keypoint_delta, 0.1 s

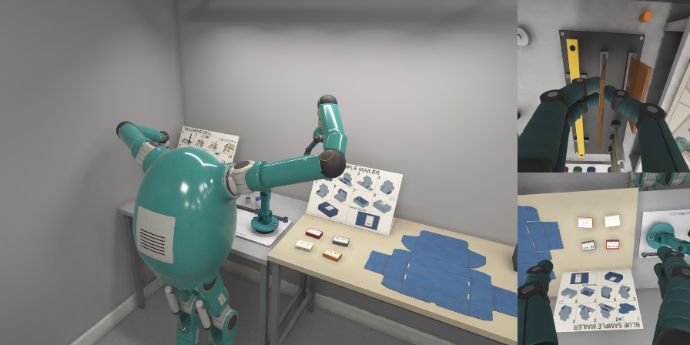R 258 536 1346, -1 100 0, -87 -1 49, 126, tips 0 -75 146, 12 74 147, -12 74 147. L -538 870 1958, 0 100 1, 49 0 87, 0, tips 0 7 145, 12 -9 146, -12 -9 146. Base. Camera 985, 0 40 92, 100 -1 0

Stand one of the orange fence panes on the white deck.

R500500500i500500500m500500500 L524468489501500499501500499t500478488i500517492m500517491
